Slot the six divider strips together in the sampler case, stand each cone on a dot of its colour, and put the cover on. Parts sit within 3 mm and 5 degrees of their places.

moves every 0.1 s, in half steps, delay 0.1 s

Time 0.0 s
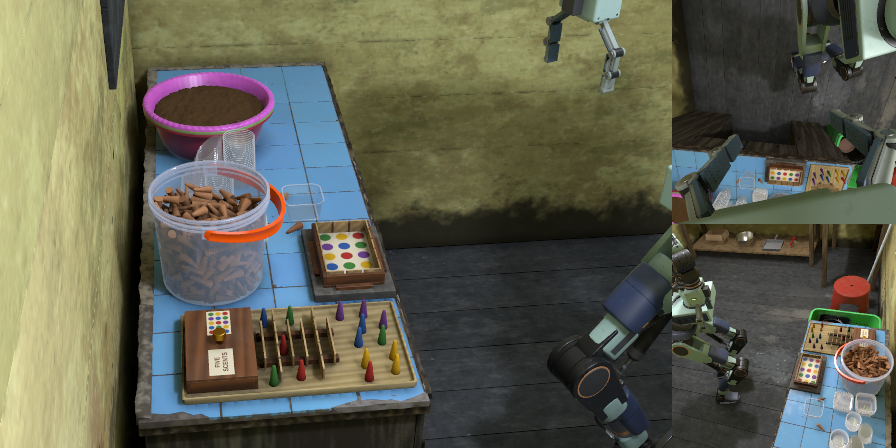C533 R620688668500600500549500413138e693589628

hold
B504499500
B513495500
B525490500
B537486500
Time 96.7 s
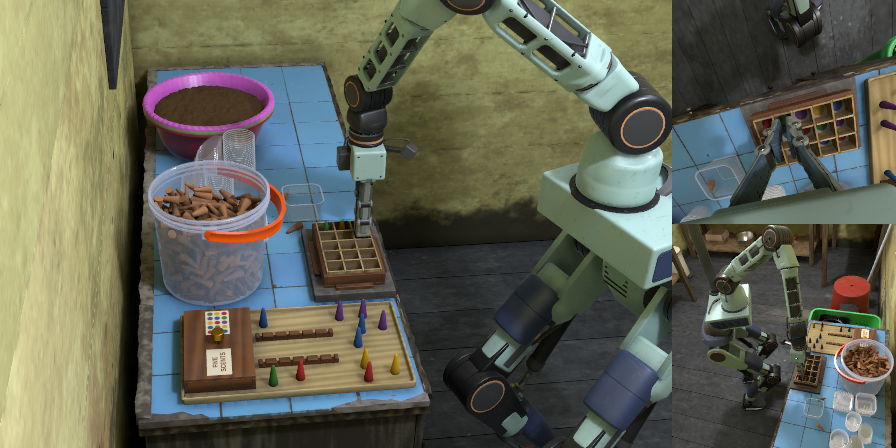C533 R524759651500600500514500401014e557621606

hold
hold
hold
R500486500
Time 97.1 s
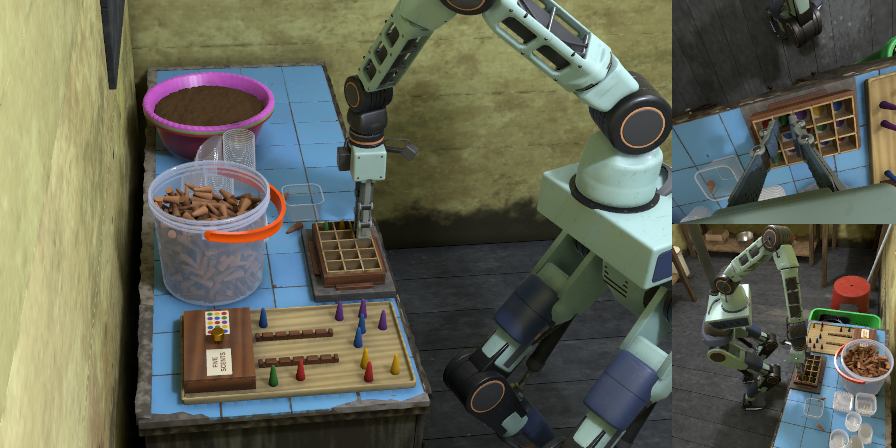C533 R524760651500600500514500401020e557621606

R500476496
R500478468
R498490436
R496496414
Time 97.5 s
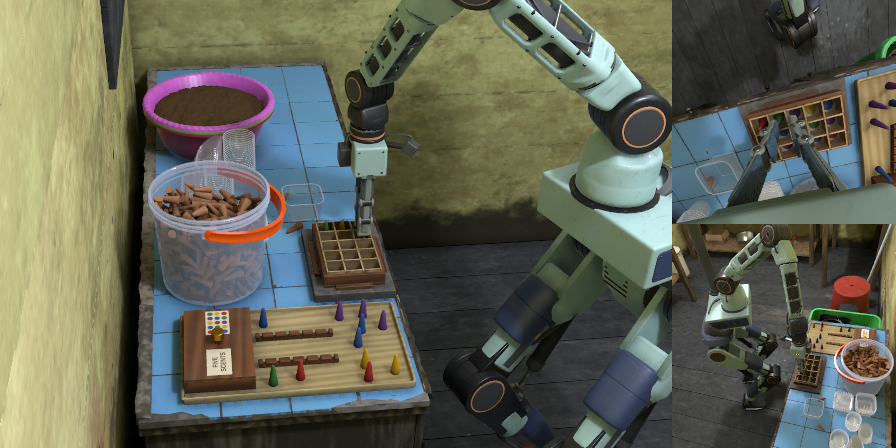C533 R524756646500600500514500401020e559619604

R498500404e520494436
R496500400
R498500400
R496498400
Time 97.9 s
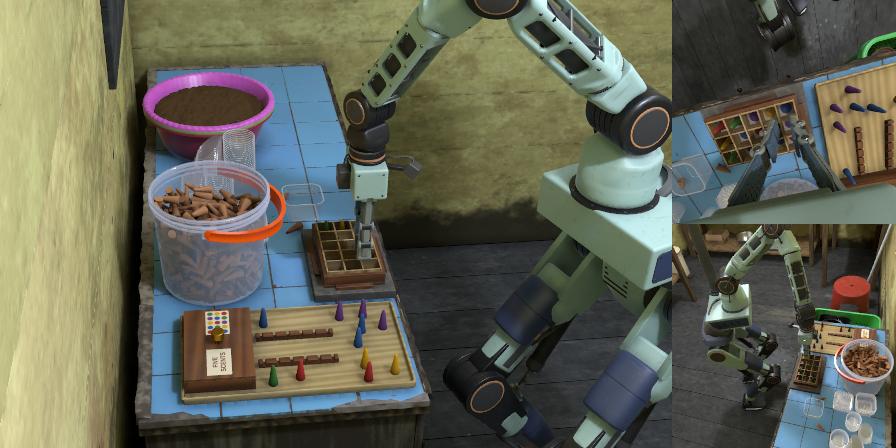C533 R523755625500600500514500401020e564617591

R498500400
R498500404
R498502410
R498504422e518508452
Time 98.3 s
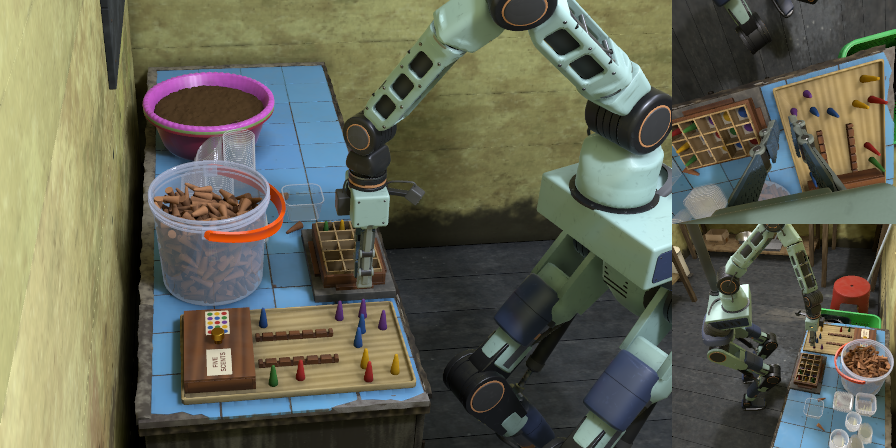C533 R522755604500600500514500401020e570616579

R498506436
R498508456
R498512474
R498512488
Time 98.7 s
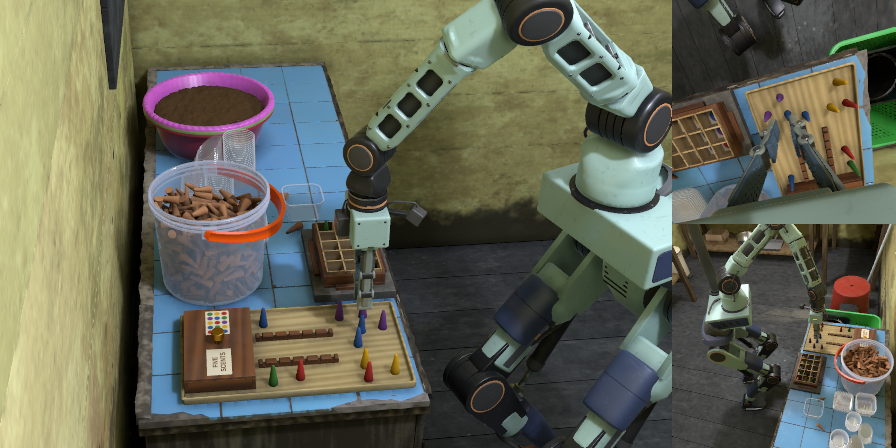C533 R522757591500600500514500401020e573618570

R500508496
R500504500
hold
hold
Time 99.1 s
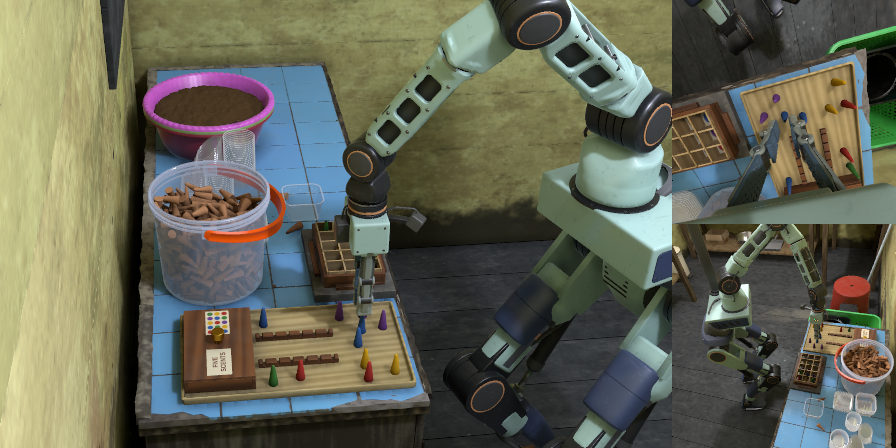C533 R522758591500600500514500401020e572619570

hold
R500508500
R500516498
R500520498
R500518500
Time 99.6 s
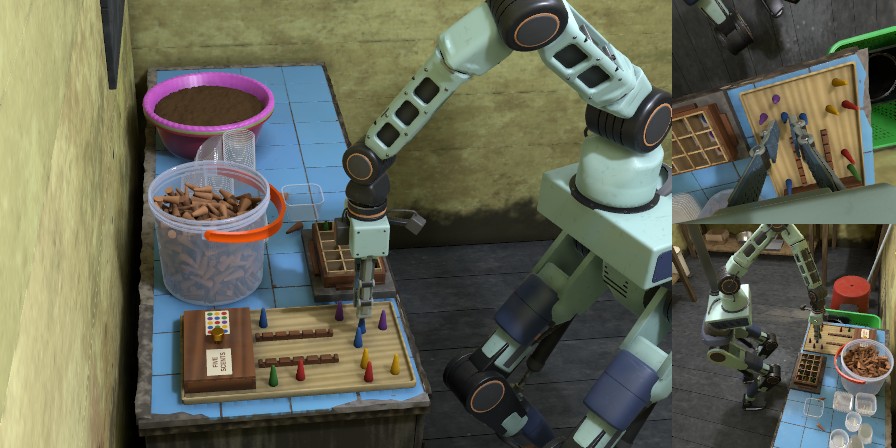C533 R522760590500600500514500401020e571620570

R500516500
R500510500
hold
hold
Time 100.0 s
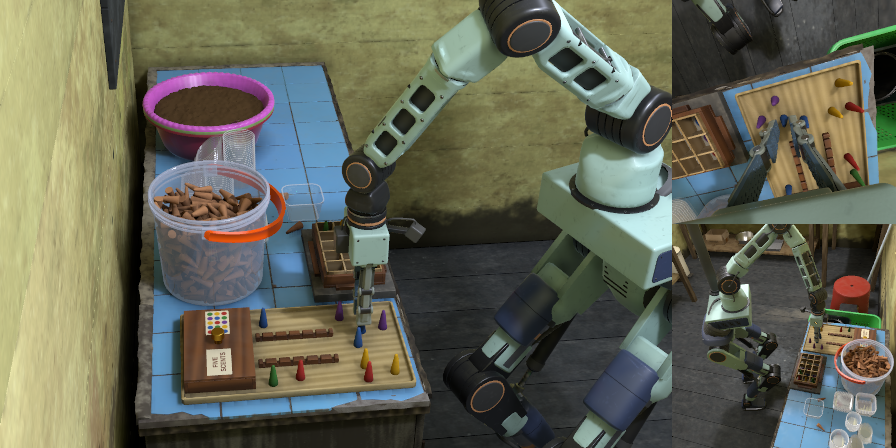C533 R522764590500600500514500401020e569622570

R500500500500500500487
hold
hold
hold
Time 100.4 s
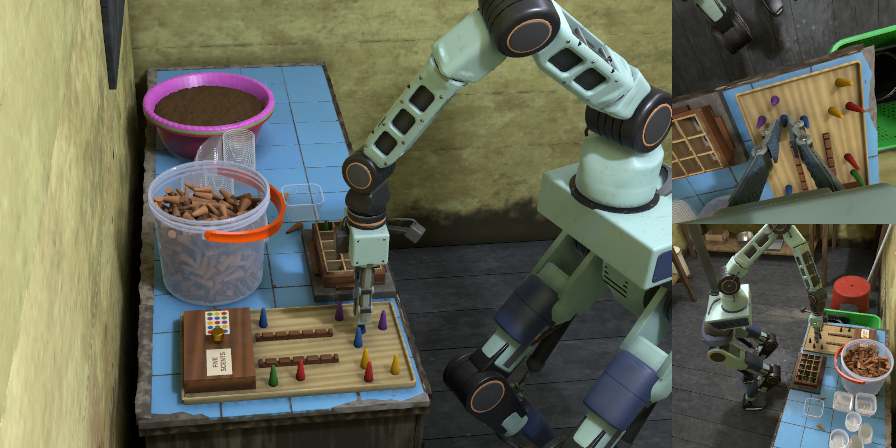C533 R522764590500600500514500401011e569622570

R500496500
R500478500
R500456504
R498440522
